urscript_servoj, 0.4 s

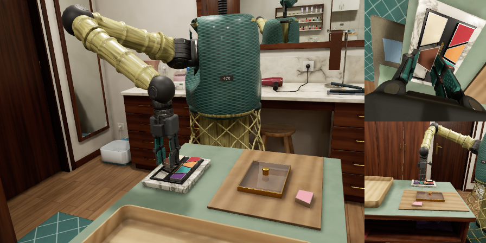R joints 119 45 43 114 -79 -60 -101, 656 -237 62, 0 0 -100, 37 93 0, 38. Torso joints 604. Base. Camera 1571 -104 464, -95 -8 -29, -6 100 -7
servoj([2.0844, 0.7835, 0.7515, 1.9887, -1.3751, -1.0465, -1.7630])
rq_move(169)
set_torso([0.604])
set_base([0.000, 0.000, 0.0000])

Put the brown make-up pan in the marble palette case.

servoj([2.0751, 0.7802, 0.7440, 1.9898, -1.3858, -1.0332, -1.7566])
rq_move(205)
